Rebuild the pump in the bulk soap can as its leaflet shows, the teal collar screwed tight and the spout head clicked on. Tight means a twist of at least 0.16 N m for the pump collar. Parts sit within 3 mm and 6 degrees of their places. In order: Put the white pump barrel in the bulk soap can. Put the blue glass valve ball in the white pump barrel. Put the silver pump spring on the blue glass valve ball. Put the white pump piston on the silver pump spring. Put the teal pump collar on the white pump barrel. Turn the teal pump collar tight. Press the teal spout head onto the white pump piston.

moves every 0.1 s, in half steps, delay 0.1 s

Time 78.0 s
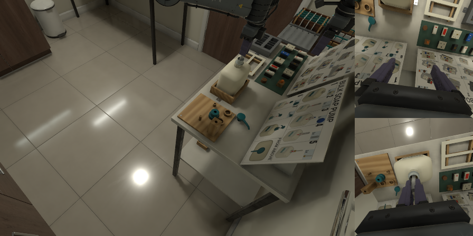C555 R579626426501600499562500578011e497560414 L645607415500600500562500578094e601559494

hold
hold
hold
hold
hold
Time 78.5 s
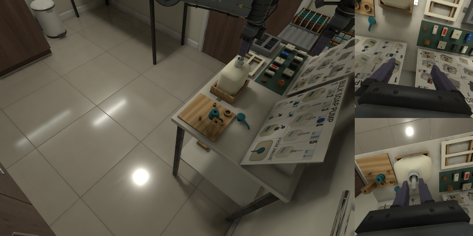C555 R579626426501600499562500578027e497560414 L645607415500600500562500578094e601559494

R500490500
R500478500
R498462499
R496448489500500500540e503492597
R484452472499500502540
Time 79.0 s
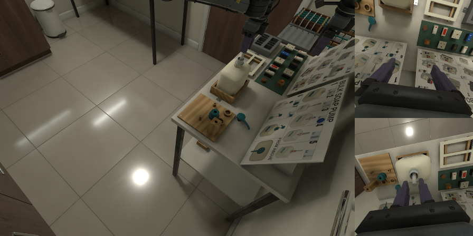C555 R579619425501600500562500578027e497560423 L645607415500600500562500578094e601559494

R475468455499500502540
R464496439499500502540
R462522432500502500540
R461538431500502500528
R462548432
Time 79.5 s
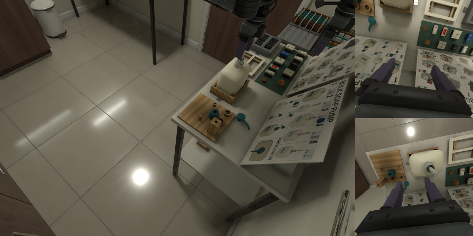C555 R571617410500600500563500578063e494558436 L645607415500600500562500578094e601559494

R466556437
R466560440
R467564441
R469566445
R471570449
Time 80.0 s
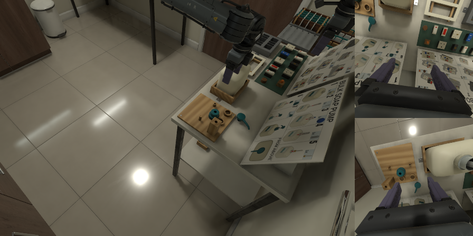C555 R561634393500600499563500578069e483556411 L645607415500600500562500578094e601559494

R473572453
R475576457
R479578463
R482578471500500500500
R486574479
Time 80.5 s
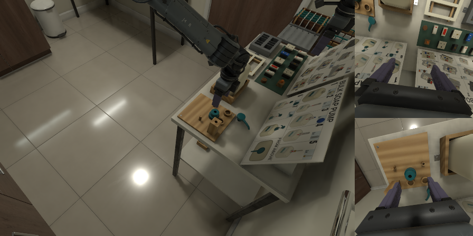C555 R554655381500600500563500578069e482552395 L645607415500600500562500578094e601559494

R494554488
R497534495
R498516499
hold
hold
